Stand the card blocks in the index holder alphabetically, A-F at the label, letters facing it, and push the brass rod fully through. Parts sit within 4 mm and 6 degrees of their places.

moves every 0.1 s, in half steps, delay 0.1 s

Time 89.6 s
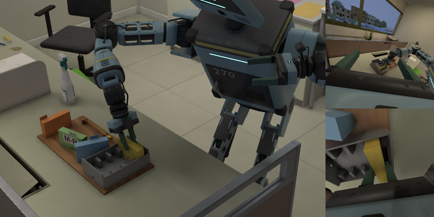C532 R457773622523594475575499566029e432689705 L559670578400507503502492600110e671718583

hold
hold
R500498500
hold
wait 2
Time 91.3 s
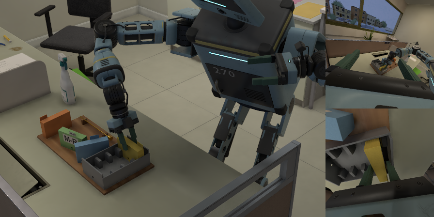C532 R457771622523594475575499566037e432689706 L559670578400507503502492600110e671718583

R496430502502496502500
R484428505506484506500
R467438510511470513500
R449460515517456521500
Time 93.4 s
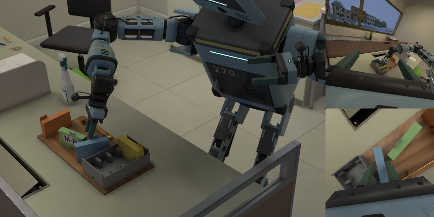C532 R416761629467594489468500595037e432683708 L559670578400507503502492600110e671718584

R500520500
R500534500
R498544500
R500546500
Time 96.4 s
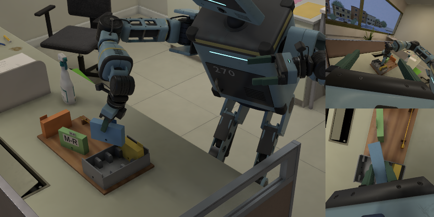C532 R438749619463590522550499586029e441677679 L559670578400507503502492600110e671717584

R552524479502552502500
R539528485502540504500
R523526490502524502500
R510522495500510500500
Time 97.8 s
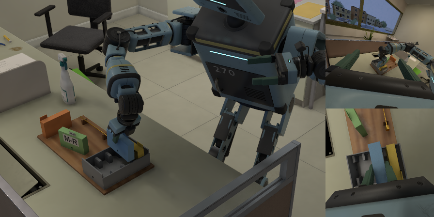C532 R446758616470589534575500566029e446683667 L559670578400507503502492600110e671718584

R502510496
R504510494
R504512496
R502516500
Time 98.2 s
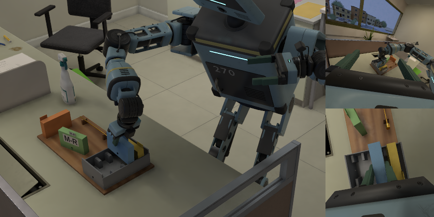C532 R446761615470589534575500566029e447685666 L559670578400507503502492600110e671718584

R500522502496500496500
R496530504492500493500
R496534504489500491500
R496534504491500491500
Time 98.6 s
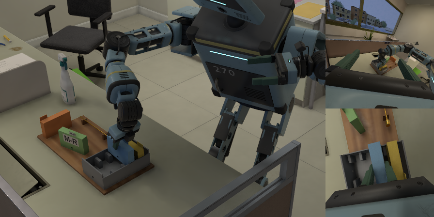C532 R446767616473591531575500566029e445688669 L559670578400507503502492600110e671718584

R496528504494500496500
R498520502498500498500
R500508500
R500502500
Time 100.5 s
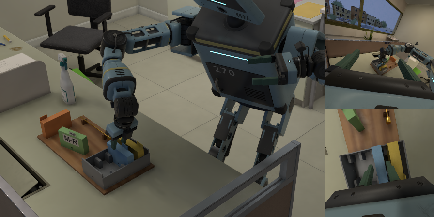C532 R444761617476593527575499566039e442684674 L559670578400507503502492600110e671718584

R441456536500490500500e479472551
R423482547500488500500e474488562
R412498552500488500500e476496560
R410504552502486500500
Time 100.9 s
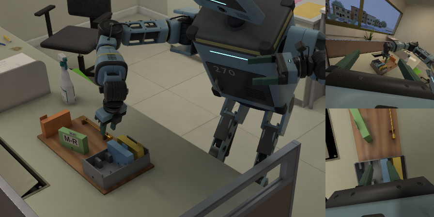C532 R430753625475593525570500572039e437680687 L559670578400507503502492600110e671718584

R410506552500486502500
R410506554500486502500
R410508554500486500500
R412510552500488500500
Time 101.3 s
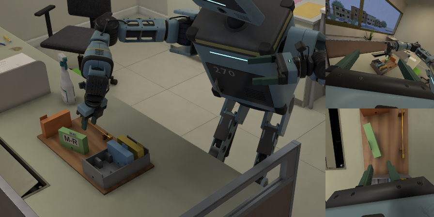C532 R411754637472593523562499579039e433682700 L559670578400507503502492600110e671718583

R423518545500488502500
R437524538500490502500e496506526
R460526523e497506512
R483522509500498500500
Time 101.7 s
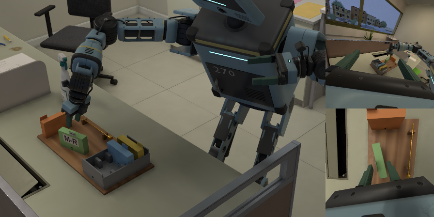C532 R396758647470593521555499583039e432684706 L559670578400507503502492600110e671718584

R496516502
hold
hold
hold
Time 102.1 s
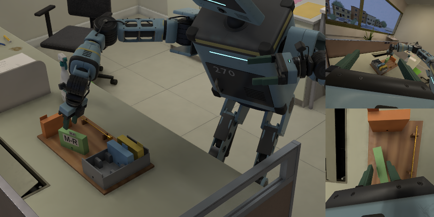C532 R394761647470593521555499584039e432685706 L559670578400507503502492600110e671718584

hold
R500508500
R498518500
R498534500500498500500
R498544500
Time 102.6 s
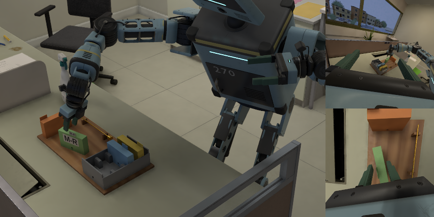C532 R394765647470593520554499584039e432687705 L559670578400507503502492600110e671718584

R500546500
R500540498
R500530500
R500520500
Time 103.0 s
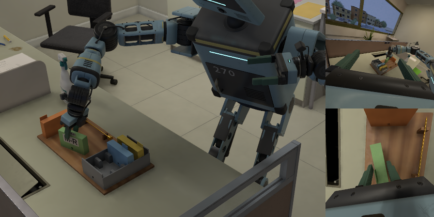C532 R394774647470593520554499584039e432691703 L559670578400507503502492600110e671718584

R500510500
hold
hold
R500500500500500500482
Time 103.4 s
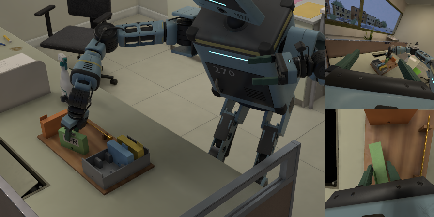C532 R394775647470593520554499584039e432691702 L559670578400507503502492600110e671718584

hold
hold
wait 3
R500488500
R502474500
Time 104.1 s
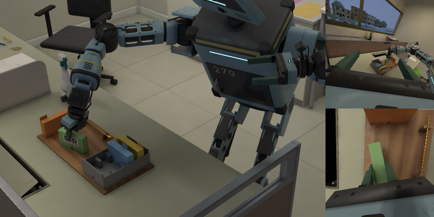C532 R394775647470593520554499584029e432691703 L559670578400507503502492600110e671718584

R502448496500496502500
R507428492500488502500e501462520
R515422483500468500500
R522430473500448502500
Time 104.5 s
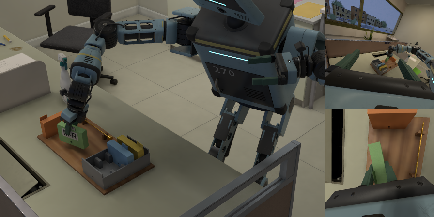C532 R395763646468593518548500588029e432684707 L559670578400507503502492600110e671717584

R526450468502438502500
R531464464500432502500
R533478464500430504500
R535486462500430504500e501494520
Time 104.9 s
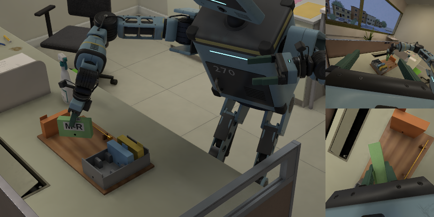C532 R401753639462592501501500600029e432682712 L559670578400507503502492600110e671718584

R535492462500430502500e501494518
R535494462500430502500e501496518
R537496462498430502500e499504512
R538498465498430502500e499506510
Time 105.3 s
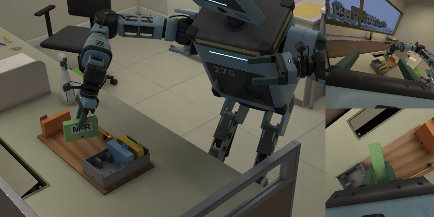C532 R409752630465592481450499587029e432682715 L559670578400507503502492600110e671718584

R538498465498430502500e500504506
R540498465498430502500e500504504
R540496465498428502500e500502502
R540496467498428502500e499506492
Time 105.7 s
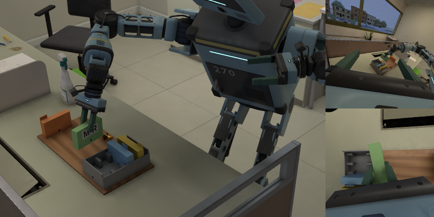C532 R418752622479591464413500549029e432682716 L559670578400507503502492600110e671718584

R540496467498430500500e499508486
R542498467498430500500e499508478
R542498469496428502500e500508476
R542498471496428502500
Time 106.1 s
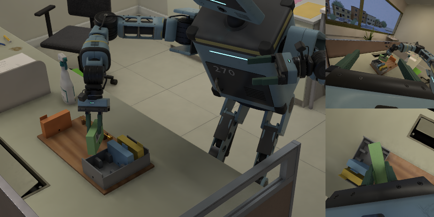C532 R427752615501590457400500498029e432684712 L559670578400507503502492600110e671718584

R542500471496430500500
R540506473498432500500
R534510478498442500500
R527514484498454500500
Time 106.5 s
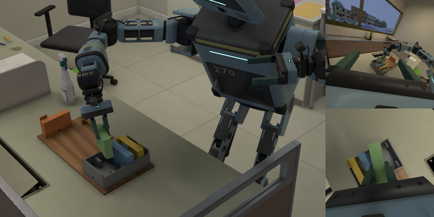C532 R435752609523590462414500449029e432688703 L559670578400507503502492600110e671718584

R517518491498472500500
R506520496498488500500
R500512500500496500500
R500502500
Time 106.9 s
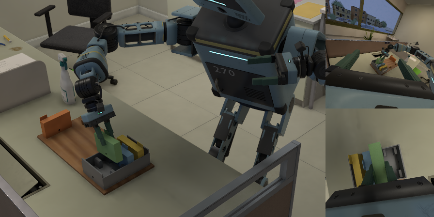C532 R438757607530589466425500434029e432691700 L559670578400507503502492600110e671718584

hold
hold
hold
R500504500
R500510498502500500500
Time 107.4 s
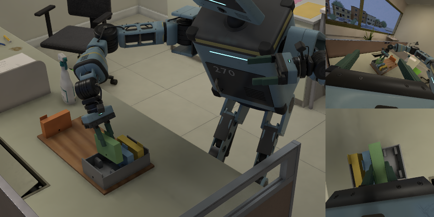C532 R438757607530589466425500434029e433691700 L559670578400507503502492600110e671718584

R500514498
R500512500
R498510502
R496510504
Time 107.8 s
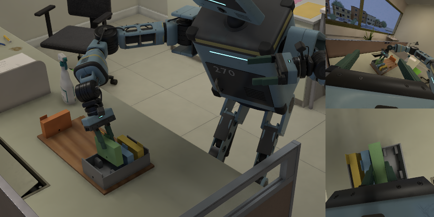C532 R438760607530590467425501434029e433692699 L559670578400507503502492600110e671718584

R498512504e500498500
R500516502
R502524498506500504500
R502532496509500509500
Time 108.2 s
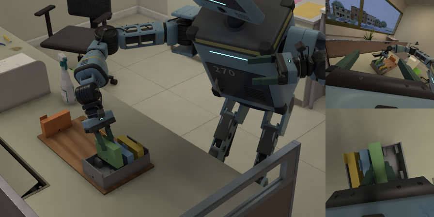C532 R438763607530590467425501434029e433693697 L559670578400507503502492600110e671718584

R504536494511500511500
R504536496509500509500
R502528496
R502520498502500502500
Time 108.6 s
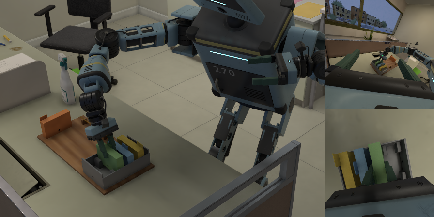C532 R439771606524594474425501434029e434694692 L559670578400507503502492600110e671718584

hold
R500502500
hold
hold
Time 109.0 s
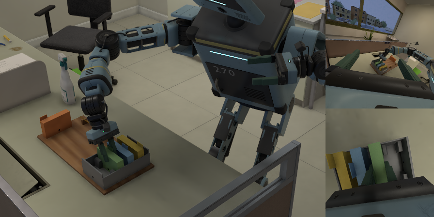C532 R439773606523594474425500434029e434695692 L559670578400507503502492600110e671718584

R500500500500500500510
R500500500500500500507
hold
hold
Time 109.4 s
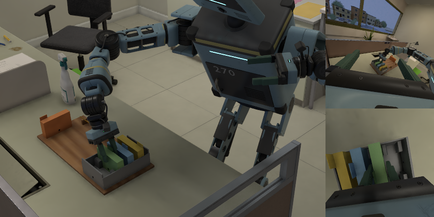C532 R439773606523594474425500434036e434695692 L559670578400507503502492600110e671718584

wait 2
R500488500
R500472500
R500446502
R496430506500504500503
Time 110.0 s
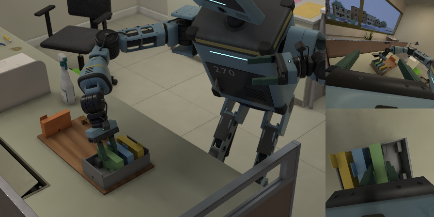C532 R439769606523594474425500434036e434692693 L559670578400507503502492600110e671718584

R481434519500512500500
R465450536500522500500e491468545
R446470554500534500500
R431488567500542500500
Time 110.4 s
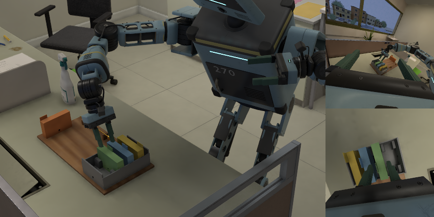C532 R434756611520594471417500444039e432686703 L559670578400507503502492600110e671718584

R425500577500548500500
R423502577500548500500
R423500577498548500500
R422498579498548500500e503504572
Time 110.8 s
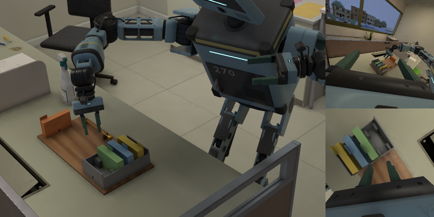C532 R418756628508594466403500476039e432687721 L559670578400507503502492600110e671718584

R422500581500548500500e507504567
R422500579500548500500e508506559
R422502581500550500500e512510557
R422500581500550500500e511510549
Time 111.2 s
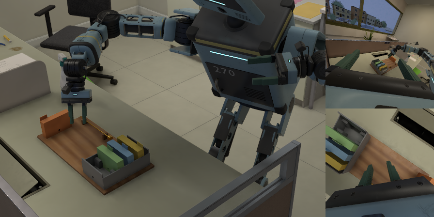C532 R401755645495593464401500513039e434689735 L559670578400507503502492600110e671718584

R422500581500548500500e513510543
R422500581500548502500e510508537
R424502581500548502500e510508531
R427504577500546500500e508506523
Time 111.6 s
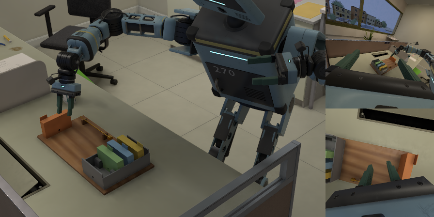C532 R384756663482593468413500548039e437690744 L559670578400507503502492600110e671718584

R437510566500540500500
R452518553502532500500
R472522532502520502500
R487522513500508502500
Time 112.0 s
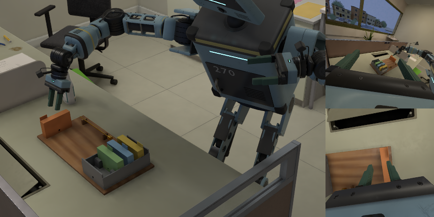C532 R372758677474593475429500570039e437692746 L559670578400507503502492600110e671718584

R496514504
hold
hold
R500500500
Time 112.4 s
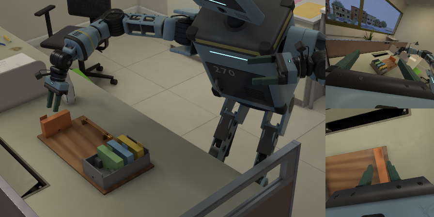C532 R371761678473593475430499572039e437692746 L559670578400507503502492600110e671718584

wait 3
R500508500
R500520500502502500500
R498534500
R498544498
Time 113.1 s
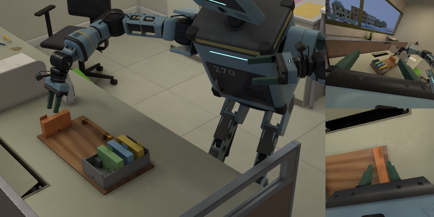C532 R371764678473593476431499572039e437692744 L559670578400507503502492600110e671718584

R500546500
R500540500
R500530500
R500522500
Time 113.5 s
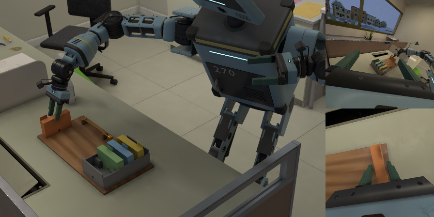C532 R371773678473593476431499572039e436694742 L559670578400507503502492600110e671718584

hold
hold
R500500500500500500482
hold
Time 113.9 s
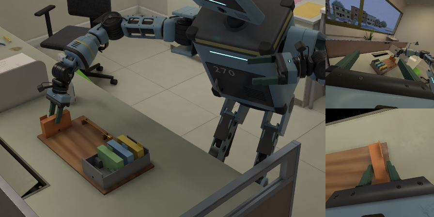C532 R371775678473593476431499572039e436694741 L559670578400507503502492600110e671718584

R500500500
hold
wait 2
R500488500
R500474500
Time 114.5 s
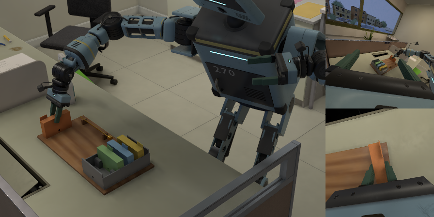C532 R371775678473593476431499572029e436694742 L559670578400507503502492600110e671718584

R502448496498502500500
R507426492498504500500
R518416477500512500500
R529420460500524500500
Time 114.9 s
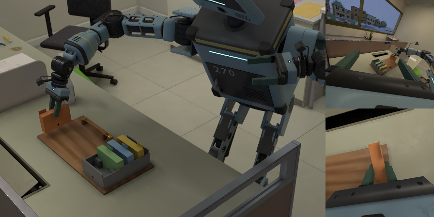C532 R372763677472593476433499574029e437692745 L559670578400507503502492600110e671718584

R540438441498534502500e493478481 Le500498500
R551460427498542504500
R555476422498546504500
R558488420498548502500
